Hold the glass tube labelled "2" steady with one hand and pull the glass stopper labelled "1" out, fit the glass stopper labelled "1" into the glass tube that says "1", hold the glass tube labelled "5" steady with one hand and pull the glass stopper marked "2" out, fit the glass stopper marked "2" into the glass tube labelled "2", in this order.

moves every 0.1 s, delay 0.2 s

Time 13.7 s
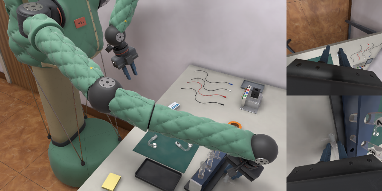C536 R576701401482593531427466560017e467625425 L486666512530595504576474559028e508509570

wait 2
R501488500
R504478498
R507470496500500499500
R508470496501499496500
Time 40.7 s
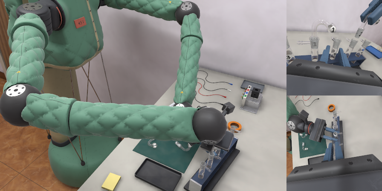C536 R555657397530580551585501448008e413612396 L565680405550518415414501449028e550608563

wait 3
R500498502 L500498502
hold
R500498502 L500498502
hold
hold
R500500502500500499500
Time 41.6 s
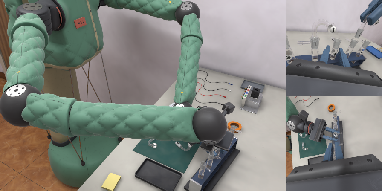C536 R555657397530580551585501448008e413612396 L565680405550518415414501449028e550608563

R500503501
R499504501
R499503502
R499503502
hold
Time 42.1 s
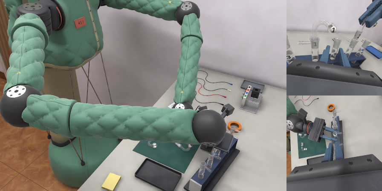C536 R555659397531580551585501448008e413613396 L565680405550518415414501449028e550608563

R500500501
hold
hold
hold
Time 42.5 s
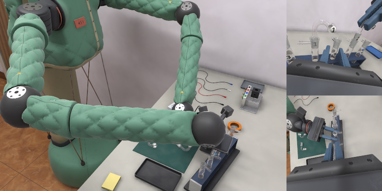C536 R555660397531580551585501448008e413614396 L565680405550518415414501449028e550608563

hold
hold
R498498501
hold
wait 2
